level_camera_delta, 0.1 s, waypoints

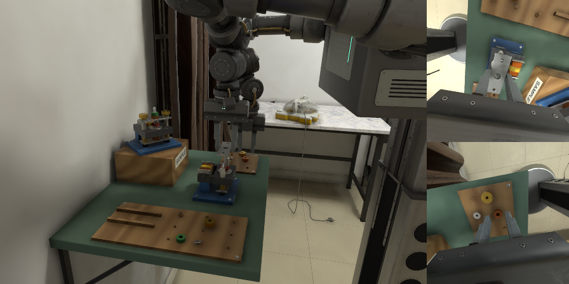R 117 380 965, 0 100 0, 99 0 -14, 31. L 37 292 766, 0 100 0, -98 0 20, 32. Base. Camera 435, 1 35 94, 100 -2 0

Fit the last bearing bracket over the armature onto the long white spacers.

R500500500500500501500 L500516500500502500491 B500500500
